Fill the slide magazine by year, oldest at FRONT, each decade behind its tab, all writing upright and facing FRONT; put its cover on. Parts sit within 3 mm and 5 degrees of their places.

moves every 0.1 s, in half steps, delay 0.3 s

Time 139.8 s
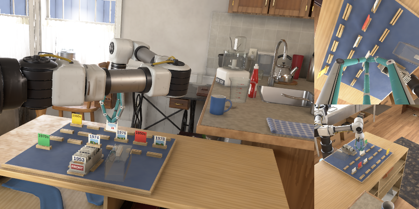C515 R459610566491600503477501403000t500492698i504503698m496503699e514548489

R458504390
R465508407
R475518435
R485524460
R491522482499500502500
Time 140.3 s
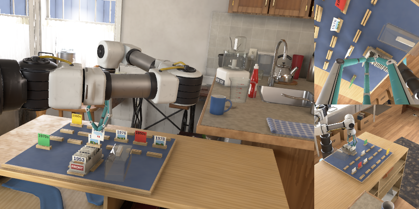C515 R450610543489599504477501403000t500492698i504503698m496503699e519549476

hold
R499504497
R499502497
hold
hold
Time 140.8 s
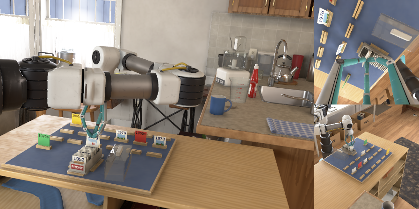C515 R448614538488599503477500403000t500492698i504503698m496503699e520548473

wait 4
R498498499
hold
hold
R499500497501500503500e503522495
R500504496502500505500
R498508495501500507500
R498510495
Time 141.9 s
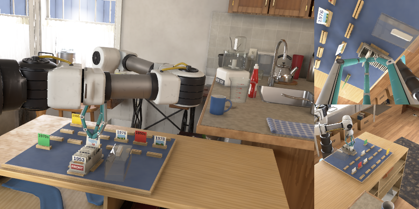C515 R448615538488599503477500403000t500492698i504503698m496503699e520549473

R500510496
R504508497
R507504495
R505504496501500498500
R497506496500500496500
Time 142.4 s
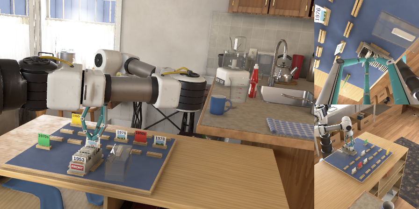C515 R448617538485599503477499403000t500492698i504503698m496503699e521551472

R492510498499500493500
R489510499498500490500
R491510500497500489500
R491510500498500487500
R491510500497500489500
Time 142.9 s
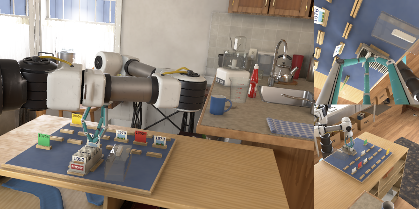C515 R449619537486599503477500403000t500492698i504503698m496503699e521551472

R491512500498500490500
R492510498499500493500
hold
R496500498
hold
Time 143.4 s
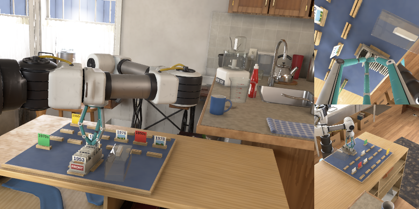C515 R447622538495600501477500403000t500492698i504503698m496503699e518550479

hold
hold
Rt500506498i492495497m509495496
Rt500499500i500500501m500500501
Ri501500500m499500500
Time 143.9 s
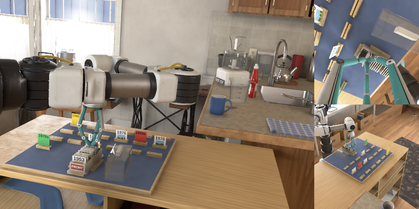C515 R447622538496600501477500403000t500492698i504503698m496503699e518549480

Rt500499500i501501500m498501500
Rt500499499i502501499
Rt500498500m498501500
Rt500493500i507504500m490505500
Rt500493501i507504501m488506500
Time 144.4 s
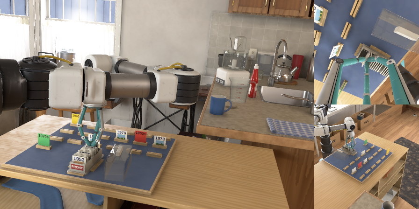C515 R447622538496600501477500403003t500489699i506504699m495504699e518549480

Rt500497501m489505500
Ri505502501m498501500
R499494497i505502501m502499500
R499490497
R499482506i504502502
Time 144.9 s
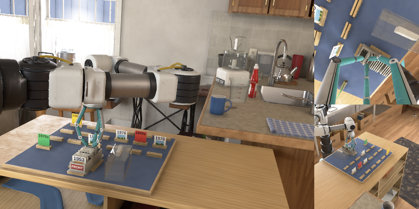C515 R447622538496600501477500403021t500482699i512507699m483510699e518549480

R497476523i500500501
R492476550498500499500i498500500
R491484579497500496500i498499499
R487494599498498495500
R487498608499498493500
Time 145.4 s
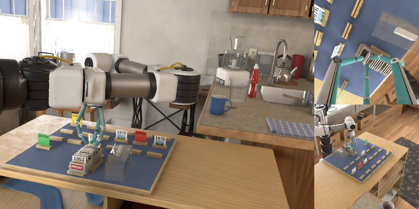C515 R447620540496600501477500403023t500483700i517509700m485509699e517549482

R486502601
R488504588
R493510566502500496500
R496516543
R497516523
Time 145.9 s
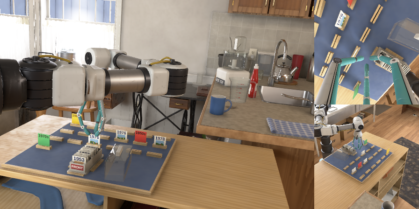C515 R445619558499600499478499402021t500483700i515508699m485509699e509548497

R498512508
hold
hold
hold
R497506496502500501500t500503500i498499500m501499500e502490496
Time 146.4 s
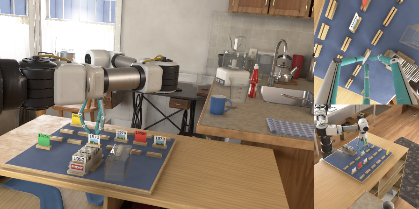C515 R444622568500600499478499402021t500483700i515508699m485509699e504548503

R497514496t500505500i496498500m503498500
R500518496502502501500t500505500i496498500m503498500
R500516496t500505500i496498500m503498500
Rt500505500i496498500m503498500
R499502497t500505500i496498500m503498501
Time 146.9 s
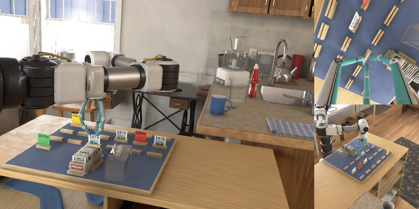C515 R444624568500600500478500402015t500487700i512507699m487507699e505546503

Rt500502500i496497500m504498501
Rt500500499i500499500m504498500
Rm506496499
R499494497m506496499
R499478497t500504499i495497498m504497498
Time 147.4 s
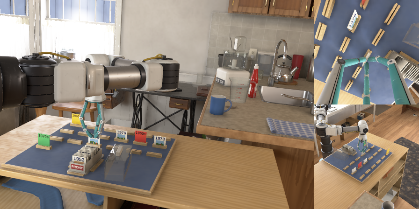C515 R444626568500600500477500403006t500492700i508505700m491506700e505546503

R500458496t500510497i488493495m509494495
R500428491t500514495i483490493m515490492
R502410479501500503500t500514495i484490493m516490492
R507418447502500510500
R514444413503500515500t500514495
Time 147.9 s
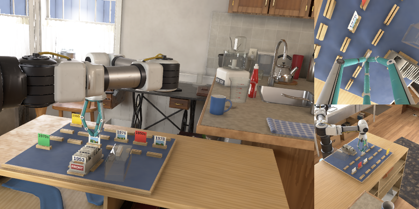C515 R444622568500600500477500403000t500492699i505504699m496504699e505546502

R520472388504500518500
R521488382503500515500e561510383
R517500394501500512500i485490493e550516395
R512508412e535514415
R507518438
